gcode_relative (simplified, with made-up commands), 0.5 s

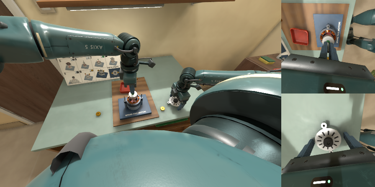R 290 -400 16, 0 -1 -100, -96 29 0, 97. L 385 -156 167, 0 0 -100, -87 49 0, 7. Base. Head -29 50. Camera 97 -38 506, 56 -32 -76, -49 -87 0

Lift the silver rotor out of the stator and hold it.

T1 G91 G1 X1.2 Y3.3 Z27.0 A0.0 B0.0 C0.0 S97.4
T2 G91 G1 X11.6 Y66.5 Z49.0 A0.0 B0.0 C0.0 S0.4
